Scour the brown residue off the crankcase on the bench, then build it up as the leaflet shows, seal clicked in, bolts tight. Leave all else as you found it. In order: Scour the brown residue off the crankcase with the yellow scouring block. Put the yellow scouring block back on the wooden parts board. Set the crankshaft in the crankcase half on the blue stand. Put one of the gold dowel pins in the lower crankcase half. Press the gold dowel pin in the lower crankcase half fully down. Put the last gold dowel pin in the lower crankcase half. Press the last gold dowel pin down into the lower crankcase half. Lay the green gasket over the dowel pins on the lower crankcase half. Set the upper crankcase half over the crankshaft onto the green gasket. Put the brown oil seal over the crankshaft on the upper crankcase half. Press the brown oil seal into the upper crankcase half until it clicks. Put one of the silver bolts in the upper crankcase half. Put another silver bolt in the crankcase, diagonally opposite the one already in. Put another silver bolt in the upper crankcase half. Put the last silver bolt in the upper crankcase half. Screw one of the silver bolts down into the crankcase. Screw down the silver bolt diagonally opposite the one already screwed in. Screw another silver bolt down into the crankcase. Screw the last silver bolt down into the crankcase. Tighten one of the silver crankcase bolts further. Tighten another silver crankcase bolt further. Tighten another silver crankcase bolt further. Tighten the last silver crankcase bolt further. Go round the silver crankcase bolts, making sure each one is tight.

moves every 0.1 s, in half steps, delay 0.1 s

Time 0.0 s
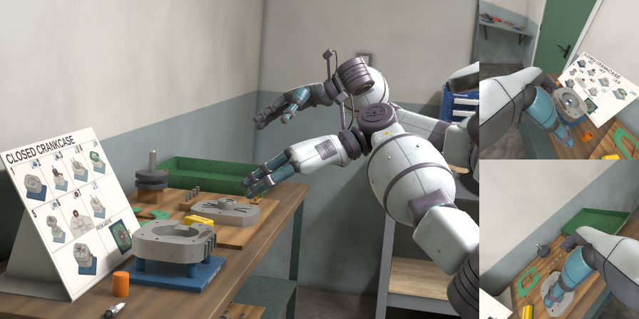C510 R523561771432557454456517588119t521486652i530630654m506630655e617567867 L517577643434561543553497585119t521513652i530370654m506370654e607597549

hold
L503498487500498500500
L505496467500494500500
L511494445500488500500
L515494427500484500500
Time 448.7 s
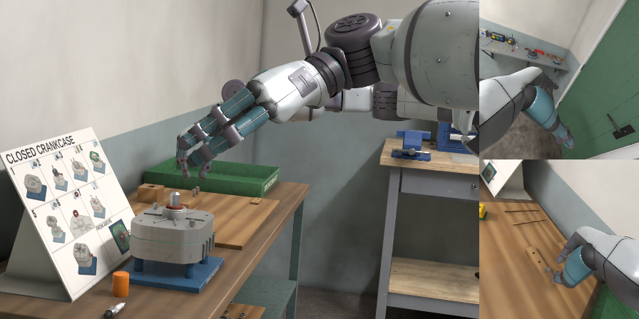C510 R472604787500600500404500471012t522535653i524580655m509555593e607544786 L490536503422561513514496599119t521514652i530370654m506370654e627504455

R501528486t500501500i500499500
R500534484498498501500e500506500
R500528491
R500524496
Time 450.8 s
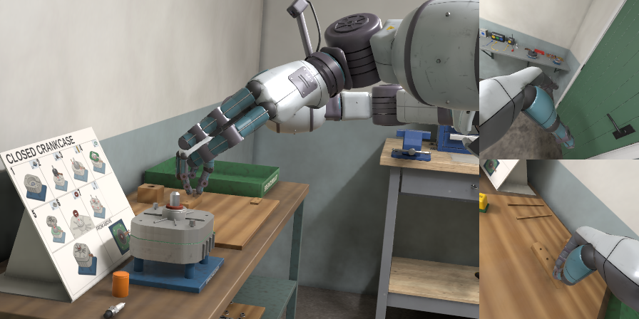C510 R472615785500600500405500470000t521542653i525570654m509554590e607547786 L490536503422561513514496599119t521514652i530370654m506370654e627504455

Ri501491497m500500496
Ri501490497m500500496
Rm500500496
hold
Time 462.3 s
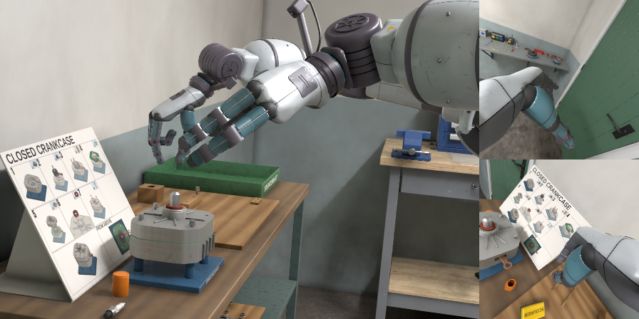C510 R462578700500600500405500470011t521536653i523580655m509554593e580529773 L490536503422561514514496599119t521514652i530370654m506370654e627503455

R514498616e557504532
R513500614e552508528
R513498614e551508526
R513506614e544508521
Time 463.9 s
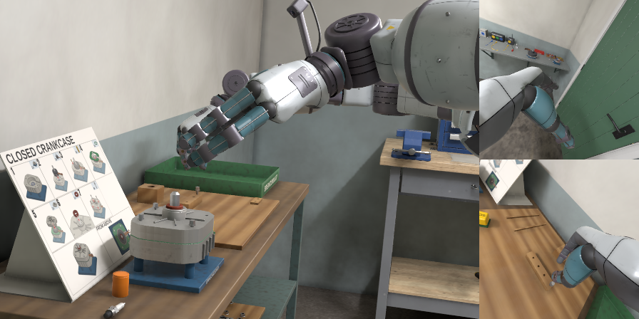C510 R472599788500600500405500470011t521536653i523580655m509554593e607541787 L490536503422561513514496599119t521514652i530370654m506370654e627504455

R505522538
R502512520
R501504506
hold
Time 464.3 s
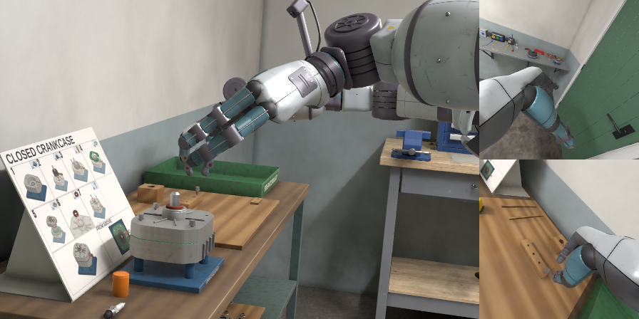C510 R473604796500600500405500470011t521536653i523580655m509554593e607543786 L490536503422561513514496599119t521514652i530370654m506370654e627504455

hold
hold
hold
R502516495
R502530487t500501500i500499500
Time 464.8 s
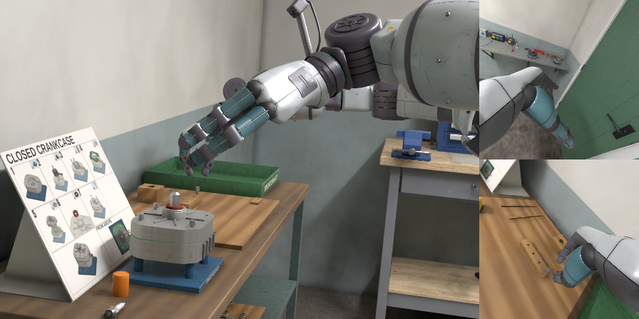C510 R473604796500600500405500470011t521536653i523580655m509554593e607543786 L490536503422561513514496599119t521514652i530370654m506370654e627504455

R502536487500502500500e507508501
R501530490e507502501
R502526495
R501526497
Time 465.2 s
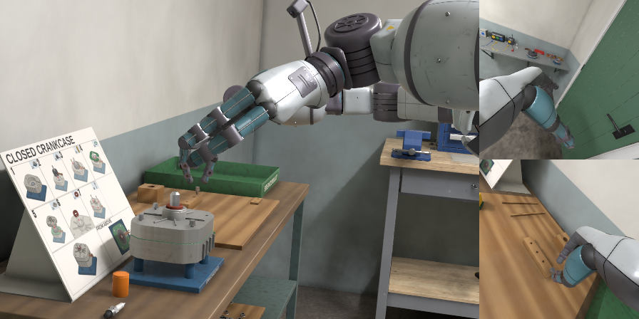C510 R474610794500600500404500471010t521537653i523579655m509554593e608545787 L490536503422561513514496599119t521514652i530370654m506370654e627503455

R500524500
R500522500
R500512500
hold
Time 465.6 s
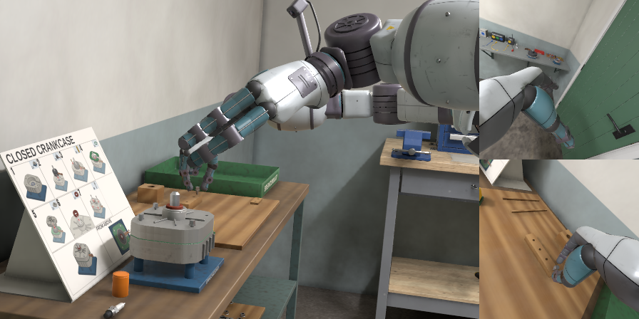C510 R474615794500600500404500471010t521537653i523579655m509554593e607546786 L490536503422561513514496599119t521514652i530370654m506370654e627503455

hold
R500500500t500504500i500496500
Rt500505500i501495500
Rt500505500i501494500
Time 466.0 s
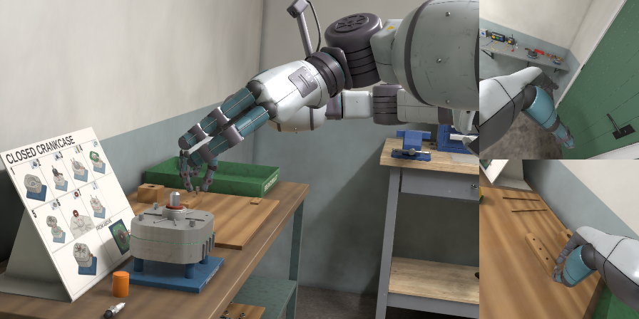C510 R474615794500600500404500471007t521538653i523577655m509554593e607547786 L490536503422561513514496599119t521514652i530370654m506370654e627503455

Rt500505500i501494500
Rt500505500i501495500
Rt500501499i500498499
Rt501505498i501495498m500500499
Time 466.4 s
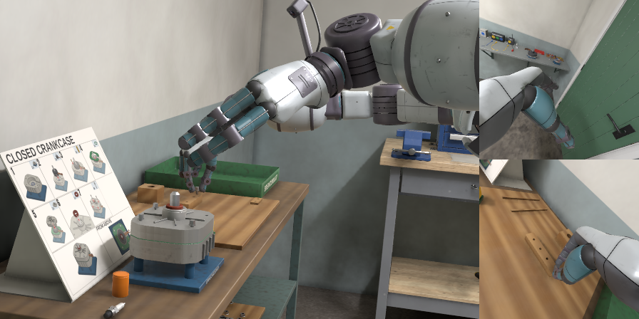C510 R474615794500600500404500471001t521542654i524573656m509554593e607547786 L490536503422561513514496599119t521514652i530370654m506370654e627503455

Rt501509497i501491497m500499496
Rt501512496i502489496
Rt501511497m500500496
Ri502489497m500500496
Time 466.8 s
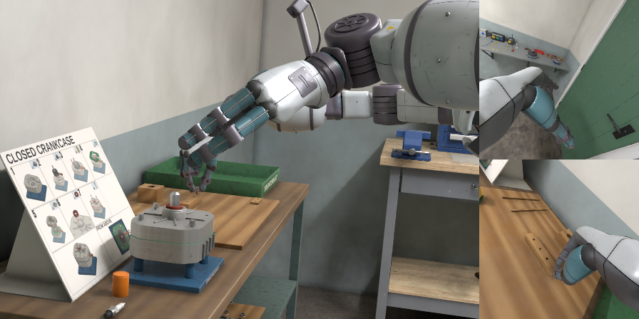C510 R474615794500600500404500471000t521544653i525571654m509554589e607547786 L490536503422561513514496599119t521514652i530370654m506370654e627503455

Ri501491497m500500496
Rm500500496
hold
Rt502510497m500500496
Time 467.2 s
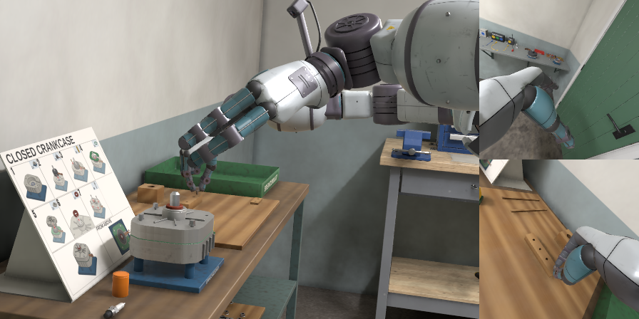C510 R474615794500600500404500471000t521544653i524570654m509554584e607547786 L490536503422561513514496599119t521514652i530370654m506370654e627503455

R500502500
R500494500m500500496
R500484500
R500474500m500501498
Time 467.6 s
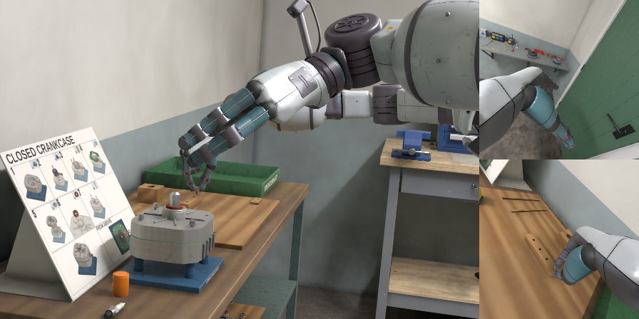C510 R474614794500600500404500471000t521544653i524570654m509554580e607547786 L490536503422561513514496599119t521514652i530370654m506370654e627504455

R500470500
R500464500
R500458500
R500460500e505482502
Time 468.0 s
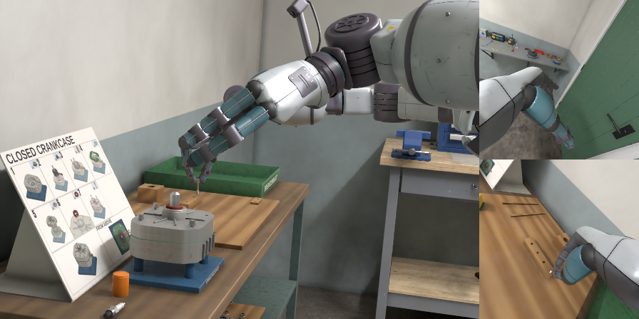C510 R474608794500600500404500471000t521544652i524570654m509555579e608545787 L490536503422561513514496599119t521514652i530370654m506370654e627504455

R500468500e503484501
R500482500e503490501
R500494500
hold
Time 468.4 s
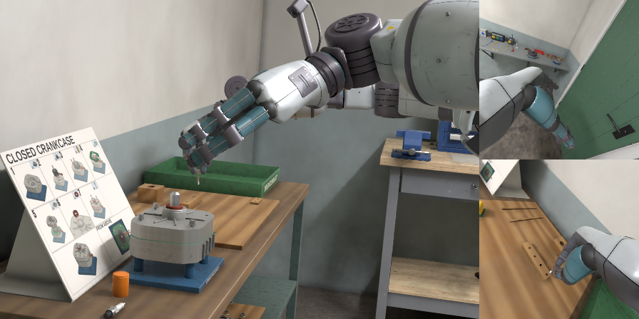C510 R474602794500600500404500471000t521544652i524570654m509555579e608542787 L490536503422561513514496599119t521514652i530370654m506370654e627503455

hold
Rt503510497m500501500
R501492490
R502476474
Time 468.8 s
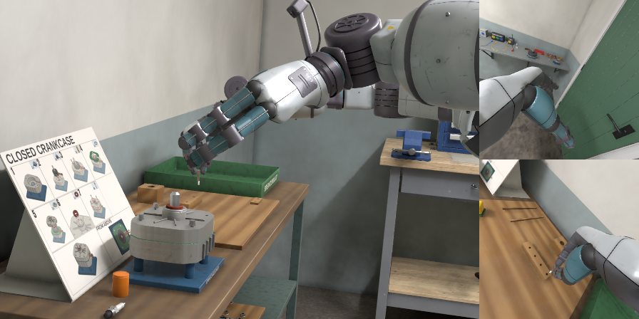C510 R474602794500600500404500471000t521544653i524570654m509556579e608542787 L490536503422561513514496599119t521514652i530370654m506370654e627504455

R504456454
R505442440
R508432427
R508424420e511468503
